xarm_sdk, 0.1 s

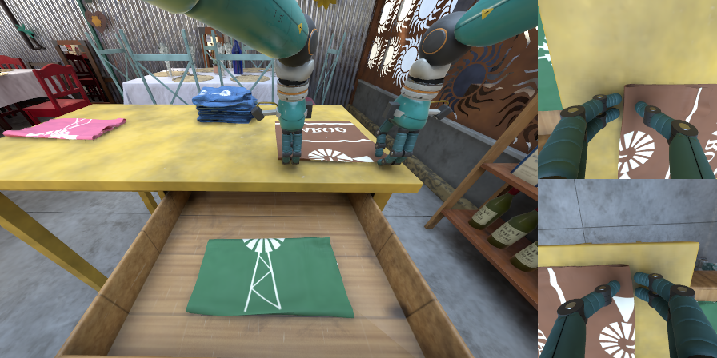R 590 -292 817, 9 1 -100, -100 -1 -9, 18, tips 0 -18 145, 12 17 146, -12 17 146. L 594 -53 818, 13 -5 -99, 99 -1 13, 19, tips 0 19 145, 12 -16 146, -12 -18 146. Base. Head 0 38. Camera 193 0 1053, 79 0 -62, 0 -100 0
right.set_servo_cartesian([590.1, -291.8, 817.5, -174.9, 0.8, -89.5])
right.set_gripper_position(124)
right.move_thumb(0.0, -18.4, 145.2)
right.move_index(11.5, 16.7, 146.0)
right.move_middle(-11.5, 17.5, 146.1)
left.set_servo_cartesian([593.5, -53.2, 818.2, 172.5, 2.7, 89.0])
left.set_gripper_position(128)
left.move_thumb(0.0, 19.2, 145.5)
left.move_index(11.5, -15.9, 145.7)
left.move_middle(-11.5, -17.8, 146.3)
base.move(0.0, 0.0, 0.0)
head.move(0.0, 38.1)

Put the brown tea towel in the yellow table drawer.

right.set_servo_cartesian([591.1, -291.8, 814.7, -174.7, 0.9, -89.4])
right.set_gripper_position(116)
right.move_thumb(0.0, -16.4, 145.2)
right.move_index(11.5, 16.7, 147.0)
right.move_middle(-11.5, 15.4, 146.7)
left.set_servo_cartesian([594.9, -53.1, 816.2, 172.4, 2.7, 89.0])
left.set_gripper_position(125)
left.move_thumb(0.0, 17.2, 145.4)
left.move_index(11.5, -16.9, 147.2)
left.move_middle(-11.5, -16.5, 146.3)
base.move(-0.2, 0.0, 0.0)
head.move(0.0, 37.9)
